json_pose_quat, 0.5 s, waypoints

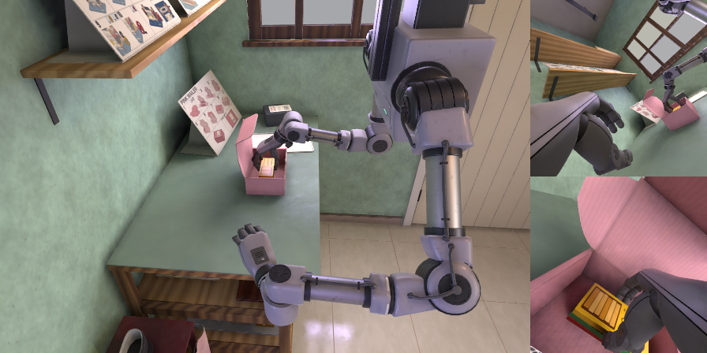R 421 -294 856, 0 0 -100, 100 -3 0, 51, tips 15 13 125, 23 78 125, 5 79 125, -14 79 122, -33 72 110. L 420 241 972, 33 -72 -62, -26 56 -79, 36, tips 15 -21 124, 23 -72 125, 5 -73 125, -13 -73 122, -34 -73 109. Base. Camera 326 886 1653, 7 -81 -58, -100 -6 -4
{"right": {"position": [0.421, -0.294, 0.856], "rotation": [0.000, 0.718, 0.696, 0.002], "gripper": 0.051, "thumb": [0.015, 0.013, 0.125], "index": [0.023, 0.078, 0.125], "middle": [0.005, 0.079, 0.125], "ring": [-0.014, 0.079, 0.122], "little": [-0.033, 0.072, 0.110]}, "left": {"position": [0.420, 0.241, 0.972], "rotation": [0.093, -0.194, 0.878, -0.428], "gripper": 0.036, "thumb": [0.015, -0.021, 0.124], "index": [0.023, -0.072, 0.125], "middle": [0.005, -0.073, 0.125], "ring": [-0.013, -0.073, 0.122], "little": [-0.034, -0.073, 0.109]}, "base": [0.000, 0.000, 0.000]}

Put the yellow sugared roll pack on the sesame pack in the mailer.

{"right": {"position": [0.421, -0.294, 0.854], "rotation": [0.000, 0.718, 0.696, 0.003], "gripper": 0.036, "thumb": [0.016, 0.026, 0.124], "index": [0.023, 0.070, 0.124], "middle": [0.005, 0.075, 0.124], "ring": [-0.014, 0.077, 0.121]}, "left": {"position": [0.419, 0.242, 0.972], "rotation": [0.093, -0.189, 0.881, -0.424], "thumb": [0.015, -0.022, 0.124], "index": [0.022, -0.072, 0.125], "ring": [-0.013, -0.072, 0.122], "little": [-0.033, -0.073, 0.109]}, "base": [0.000, -0.001, 0.000]}
